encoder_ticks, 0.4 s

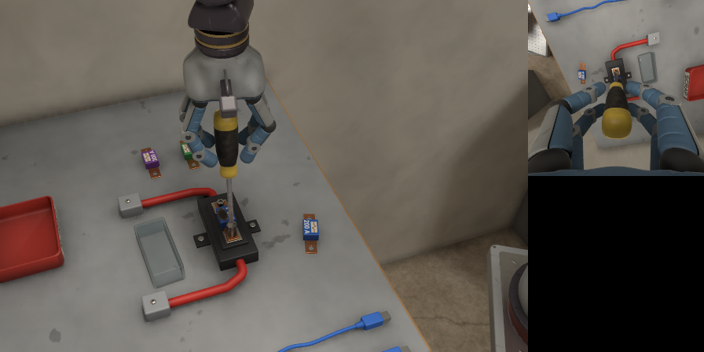R joints -3 13 95 0 72 -18, 815 30 212, 0 0 -100, 93 36 0, 27, tips 18 -22 146, 18 22 147, -18 22 146, -18 -21 147. Torso joints 307. Base. Camera 643 572 715, 16 -69 -70, -97 -23 0
2009,2194,3131,2049,2864,1846,27,18,-22,146,18,22,147,-18,22,146,-18,-21,147,307,0,0,2048

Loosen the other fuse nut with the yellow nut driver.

2009,2195,3131,2048,2864,2476,28,18,-22,146,18,22,147,-18,22,146,-18,-22,147,307,0,0,2048
